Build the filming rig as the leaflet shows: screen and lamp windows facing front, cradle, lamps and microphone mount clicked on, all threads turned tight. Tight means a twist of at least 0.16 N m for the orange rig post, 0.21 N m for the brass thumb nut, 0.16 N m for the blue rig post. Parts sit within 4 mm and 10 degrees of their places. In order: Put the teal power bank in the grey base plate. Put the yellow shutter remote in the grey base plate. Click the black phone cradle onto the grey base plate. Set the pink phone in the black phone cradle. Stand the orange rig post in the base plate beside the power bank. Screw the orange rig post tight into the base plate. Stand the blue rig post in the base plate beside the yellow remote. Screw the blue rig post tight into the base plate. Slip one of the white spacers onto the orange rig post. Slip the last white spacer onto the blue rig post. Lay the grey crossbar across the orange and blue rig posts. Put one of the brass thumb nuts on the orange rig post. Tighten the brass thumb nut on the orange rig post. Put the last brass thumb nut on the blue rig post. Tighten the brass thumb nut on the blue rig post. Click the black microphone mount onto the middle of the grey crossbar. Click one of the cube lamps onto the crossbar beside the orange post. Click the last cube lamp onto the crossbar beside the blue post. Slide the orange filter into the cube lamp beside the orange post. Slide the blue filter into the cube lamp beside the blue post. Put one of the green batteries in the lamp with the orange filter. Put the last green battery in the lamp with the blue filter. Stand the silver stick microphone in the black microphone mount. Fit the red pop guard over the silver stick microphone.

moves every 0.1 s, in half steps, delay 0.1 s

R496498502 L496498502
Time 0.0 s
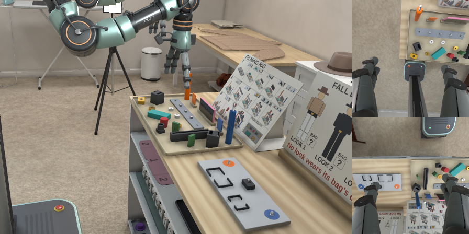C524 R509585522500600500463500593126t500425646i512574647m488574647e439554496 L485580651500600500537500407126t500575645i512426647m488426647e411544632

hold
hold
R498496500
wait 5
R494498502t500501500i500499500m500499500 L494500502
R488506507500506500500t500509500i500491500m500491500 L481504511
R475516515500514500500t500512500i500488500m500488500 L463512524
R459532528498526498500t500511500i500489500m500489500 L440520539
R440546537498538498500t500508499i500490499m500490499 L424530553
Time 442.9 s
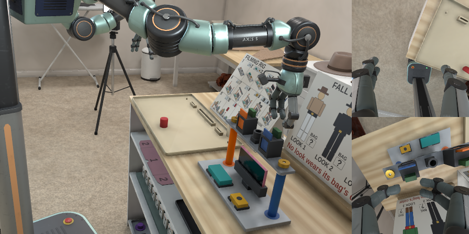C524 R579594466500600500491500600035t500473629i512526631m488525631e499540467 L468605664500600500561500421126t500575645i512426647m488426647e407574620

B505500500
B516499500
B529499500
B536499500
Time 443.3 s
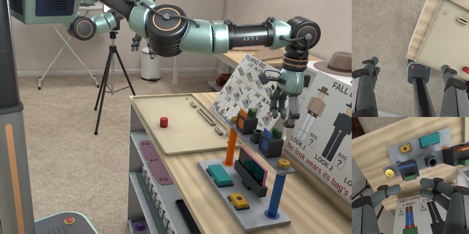C524 R581593467501600500491500600035t500473629i512526631m488525631e504540471 L471604665501600501561500421126t500575645i512426647m488426647e412573623

B533499500
B520499500
hold
hold
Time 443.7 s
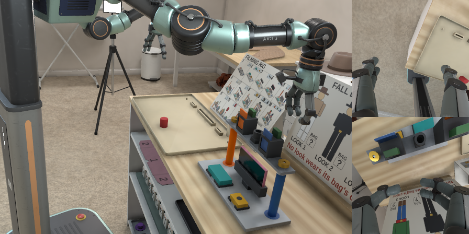C524 R594595477499600500491500600035t500473629i512526631m488525631e512540475 L483607675499600499561500421126t500575645i512426647m488426647e420574629

hold
hold
hold
hold
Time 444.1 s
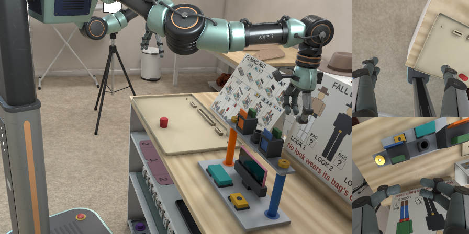C524 R590593474501600500491500600035t500473629i512526631m488525631e511540476 L480605672501600500561500421126t500575645i512426647m488426647e419574629

hold
hold
hold
hold
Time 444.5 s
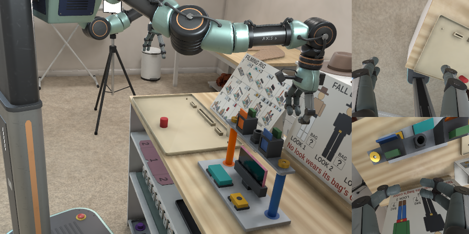C524 R591594475500600500491500600035t500473629i512526631m488525631e511540475 L481605673500600500561500421126t500575645i512426647m488426647e419574629

R493502512t500505500i500495500m500495500
R492510529500502500500
R486516546500506500500i500495500m500495500
R479522558500508500500t500503500i500496500m500496500
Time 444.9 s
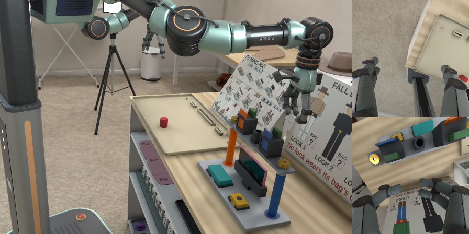C524 R590595478500600500492500600028t500477630i512522631m488521631e510542475 L481605673500600500561500421126t500575645i512426647m488426647e420574629

R471530575500510500500i500497500
R467536590500512500500t500503500
R467540598500514500500t500500499i500498499
R468544607502514499500t500502499i500497499m500497499
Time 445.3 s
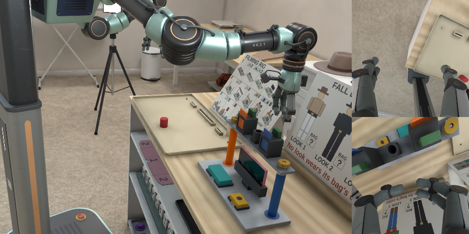C524 R585603495500600500500500600022t500480630i512519631m488518631e507551479 L481605672500600500561500421126t500575645i512426647m488426647e419574629

R464546610502514499500t500500499i500499500m500499500
R464544608500516500500t500503499i500498499m500497499
R464544608500516500500t500501501i500501501m500501501
R466544609500514500500m500501500
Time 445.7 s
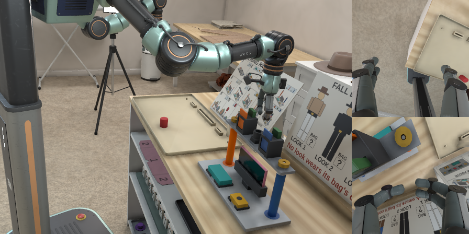C524 R578613518500600500512500599018t500481628i512517630m488516630e504563491 L481605673500600500561500421126t500575645i512426647m488426647e420574629

R466544609500514500500
R466544607500514500500i500501500m500501500
R467542605502514499500
R465544605502514499500
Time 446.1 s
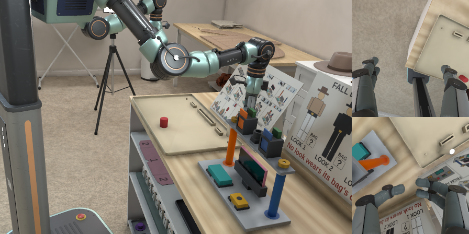C524 R572623542500600500522500598019t500481630i512518631m488518630e500571508 L481605673500600500561500421126t500575645i512426647m488426647e420574629

R467540598500514500500
R469538590500512500500
R478532569499508498500
R483528550499506498500
